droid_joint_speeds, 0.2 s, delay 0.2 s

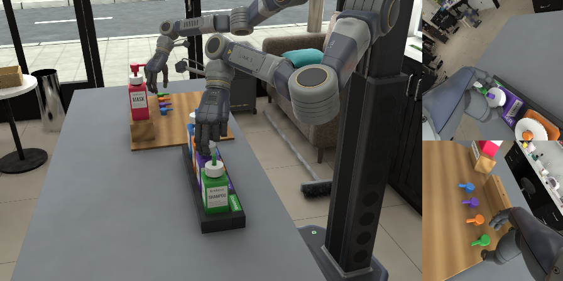R joints 68 63 -70 37 96 -74 -85, 495 -526 57, 0 0 -100, 74 68 0, 53, tips 15 13 124, 24 81 125, 6 81 125, -10 40 66, -22 39 59. L joints 33 68 -90 100 36 -114 119, 477 188 154, 0 0 -100, -50 -87 0, 40, tips 15 -19 124, 24 -74 126, 7 -74 125, -10 -40 66, -21 -39 60. Torso joints 646. Base. Camera 683 1043 627, -22 -86 -46, -96 26 -3

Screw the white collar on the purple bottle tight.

[0.00, 0.00, 0.00, 0.00, 0.00, 0.00, 0.00, 0.45, 0.000, 0.000, 0.000, 0.000, 0.000, 0.000, 0.000, 0.000, 0.000, 0.000, 0.000, 0.000, 0.000, 0.000, 0.000, 0.31, 0.09, -0.22, 0.31, -0.12, 0.49, -0.59, 0.76, 0.001, -0.022, -0.002, 0.000, -0.006, 0.000, 0.000, -0.005, 0.000, 0.000, 0.000, 0.000, 0.000, 0.000, 0.000, 0.000, 0.000, 0.000, 0.00]
